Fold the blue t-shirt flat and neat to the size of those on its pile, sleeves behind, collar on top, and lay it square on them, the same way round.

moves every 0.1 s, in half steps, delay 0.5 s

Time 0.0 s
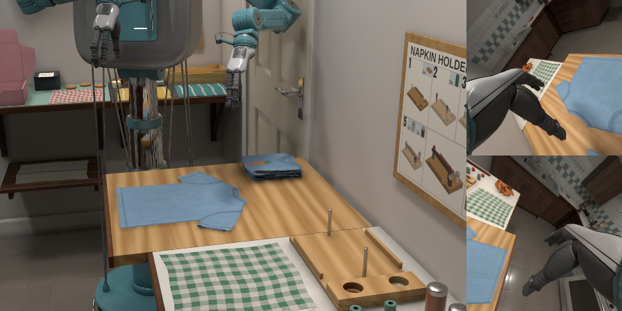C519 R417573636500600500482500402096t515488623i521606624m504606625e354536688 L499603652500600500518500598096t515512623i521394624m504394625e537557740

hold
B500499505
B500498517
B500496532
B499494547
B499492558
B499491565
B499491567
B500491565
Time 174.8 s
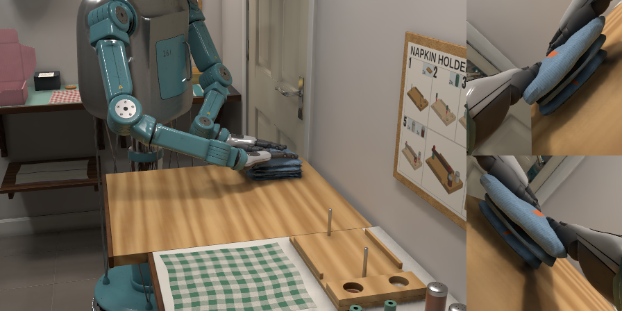C519 R524674676542588521579453540029t556604574i527643597m504653602e421616653 L517674707547588499412547501029t555396574i527356597m504349605e481618776

Lm500496495
Lm500501500
Lm500501500
R500502500 Lm500497495
R500504500t500501499 L500502500m500494493
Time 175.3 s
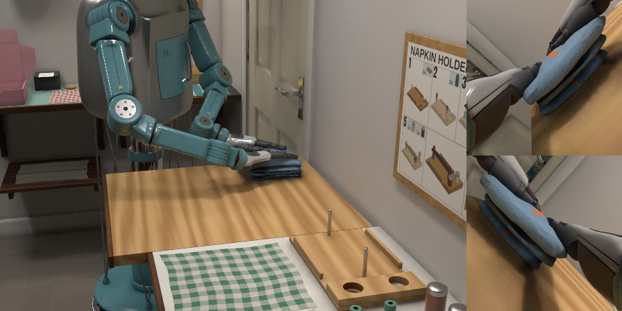C519 R524674676542588521579453540030t556603575i527643597m504653602e421616653 L517674707547588499412547501028t555396574i527356597m504349606e481618776

R500506500 L500504500t499500500m500494492
R500506500 L500504500t498500500m500496495
R502504499 Lt497499501m500501500
R504502500t501499500 L503502501t496499501
R506500498 L507502500m500501500
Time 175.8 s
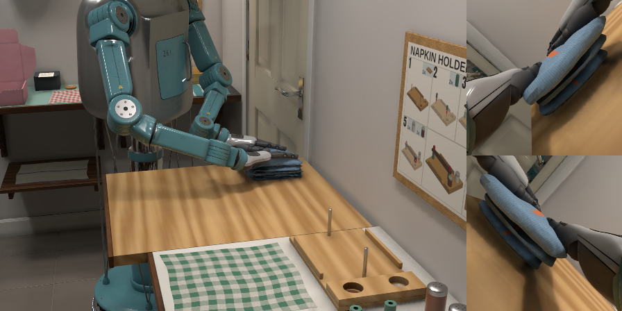C519 R524674676542588521579453540030t556603575i527643597m504653602e421616653 L517674707547588499412547501028t555396574i527356597m504351607e481618776

R506500498t500500501 L509502499t498500500m500494493
R507500500 L507502500m500493491
R508500502 L507500500m500493490
R507500500 L509500499t498499500m500500499
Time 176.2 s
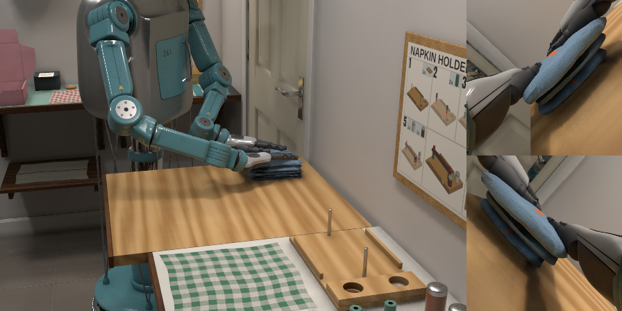C519 R524675676542588522578453540029t556604574i527643597m504653602e422617654 L517675707547588499412547501027t553396574i527356597m504351607e481618776

R507502500t499500501 L507502500
R506502498 L504502500
Rt498500500 Lt501500500m500496495
Rt499500500 Lm500495494
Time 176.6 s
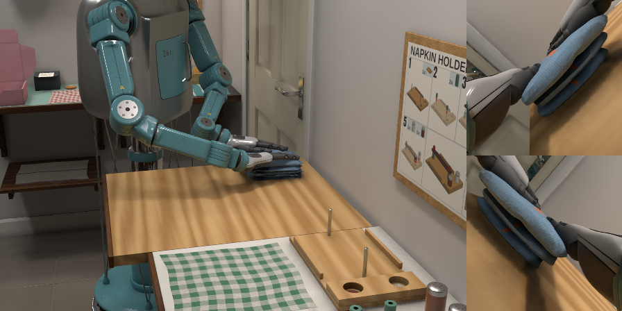C519 R526675675542588522578453540030t557604574i527643597m504653602e423617655 L518675707547588499412547501028t551395574i527356597m504348605e482617776

Rt499500500 Lm500495493
R500500500 Lm500496495
Lm500501500
hold
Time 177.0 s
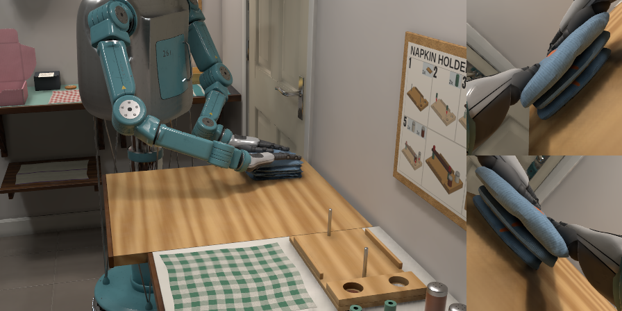C519 R527675675542588522578453540030t556604575i527643597m504653602e424617655 L519675707547588499412547501026t549394574i527356597m504352608e482617776

Lm500496495
hold
Lm500494492
Lt500500499m500496495
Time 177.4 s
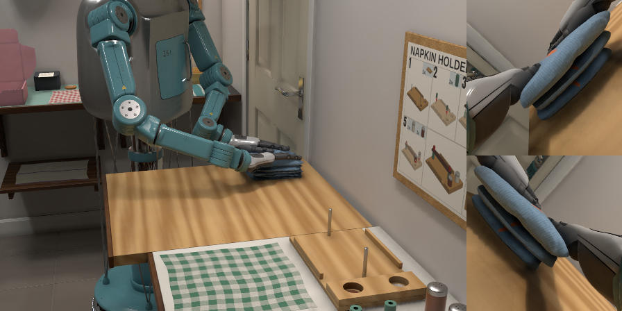C519 R527675675542588522578453540030t555604574i527643597m504653602e424617655 L520675707547588499412547501027t551395574i527356597m504349606e482617776

Lm500501500
hold
Lt499500500m500501500
L500500500m500495493
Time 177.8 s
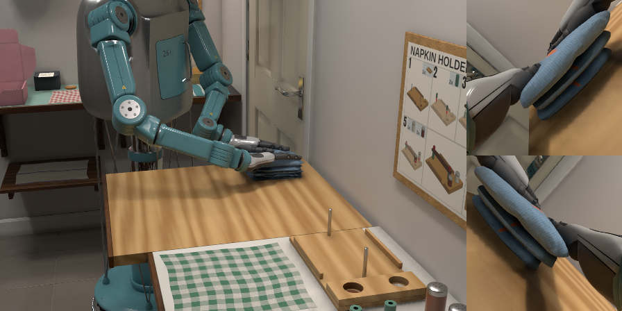C519 R527675675542588522578453540030t555604574i527643597m504653602e424617655 L520675707547588499412547501027t551395574i527356597m504349606e482617776

Lt499500501m500493491
Lt499500501m500493491
R502502499 L502502499m500496495
R502504499 L502504499t500500501m500501500
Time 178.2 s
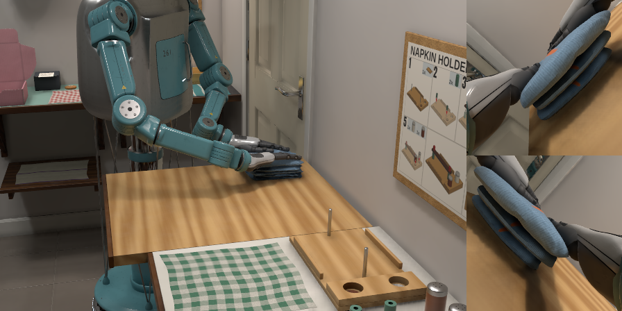C519 R527675675542588522578453540030t555604574i527643597m504653602e424617655 L520675707547588499412547501025t550395573i527356597m504353609e482617776

R503506501t499500500 L503504501m500501500
R501508502 L501506502t501501500m500501500
Rt498501500 L503506501t501501500m500495493
R501506502t497501500 L503506501m500494492
